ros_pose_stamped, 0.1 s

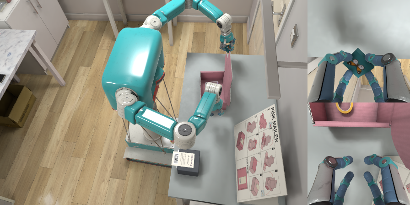R 465 -112 919, 13 3 -99, 80 -60 8, 34, tips 0 -24 123, 23 0 123, 0 24 123, -24 0 123. L 503 368 917, 22 0 -97, -74 -66 -17, 39, tips 0 25 122, 26 0 123, 0 -27 123, -26 0 122. Base. Camera 425 -821 2160, -21 49 -85, 97 21 -12
right_pose: {position: {x: 0.4648, y: -0.1121, z: 0.9191}, orientation: {x: 0.892, y: 0.447, z: 0.064, w: 0.015}}
right_gripper: {position: 0.0344}
right_thumb: {thumb_x: 0.0000, thumb_y: -0.0241, thumb_z: 0.1233}
right_index: {index_x: 0.0233, index_y: 0.0000, index_z: 0.1229}
right_middle: {middle_x: 0.0000, middle_y: 0.0237, middle_z: 0.1228}
right_ring: {ring_x: -0.0240, ring_y: 0.0000, ring_z: 0.1230}
left_pose: {position: {x: 0.5025, y: 0.3685, z: 0.9171}, orientation: {x: -0.904, y: 0.412, z: -0.102, w: 0.047}}
left_gripper: {position: 0.0385}
left_thumb: {thumb_x: 0.0000, thumb_y: 0.0248, thumb_z: 0.1223}
left_index: {index_x: 0.0256, index_y: 0.0000, index_z: 0.1227}
left_middle: {middle_x: 0.0000, middle_y: -0.0271, middle_z: 0.1232}
left_ring: {ring_x: -0.0262, ring_y: 0.0000, ring_z: 0.1224}
base: {forward: 0.0000, left: 0.0000, turn_left: 0.000}

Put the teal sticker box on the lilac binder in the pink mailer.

right_pose: {position: {x: 0.4649, y: -0.1121, z: 0.9190}, orientation: {x: 0.892, y: 0.447, z: 0.064, w: 0.015}}
right_gripper: {position: 0.0346}
right_thumb: {thumb_x: 0.0000, thumb_y: -0.0247, thumb_z: 0.1232}
right_index: {index_x: 0.0237, index_y: 0.0000, index_z: 0.1230}
right_middle: {middle_x: 0.0000, middle_y: 0.0241, middle_z: 0.1230}
right_ring: {ring_x: -0.0235, ring_y: 0.0000, ring_z: 0.1230}
left_pose: {position: {x: 0.4502, y: 0.3586, z: 0.9166}, orientation: {x: -0.888, y: 0.448, z: -0.090, w: 0.041}}
left_gripper: {position: 0.0236}
left_thumb: {thumb_x: 0.0000, thumb_y: 0.0153, thumb_z: 0.1185}
left_index: {index_x: 0.0104, index_y: 0.0000, index_z: 0.1165}
left_middle: {middle_x: 0.0000, middle_y: -0.0102, middle_z: 0.1157}
left_ring: {ring_x: -0.0111, ring_y: 0.0000, ring_z: 0.1163}
base: {forward: -0.0001, left: 0.0000, turn_left: 0.000}
